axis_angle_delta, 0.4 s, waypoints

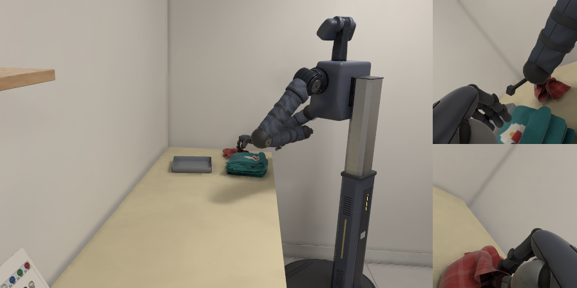R 680 -8 68, 54 -6 -84, 84 -9 54, 0, tips 16 39 126, 22 52 126, 6 52 127, -13 47 121, -27 49 109. L 329 98 177, 53 -2 -85, -85 3 -53, 30, tips 15 -24 124, 21 -69 125, 4 -69 125, -12 -69 121, -28 -71 109. Base. Camera -1009 1844 726, 69 -68 -24, -69 -72 3

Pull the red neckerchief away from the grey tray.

right position: 0.0 -0.7 2.0; rotation: 0.08 0.66 0.74 3.6; gripper: 0.0; thumb: 0.3 3.5 -1.7; index: -0.3 -2.0 -0.9; middle: -0.2 -1.2 -0.6; ring: 0.0 0.1 0.0; little: 0.0 0.0 0.0
left position: 0.0 0.0 0.0; gripper: 2.9; thumb: 0.0 0.0 0.0; index: 0.0 0.0 0.0; middle: 0.0 0.0 0.0; ring: 0.0 0.0 0.0; little: 0.0 0.0 0.0
base: 0.0 0.0 0.0
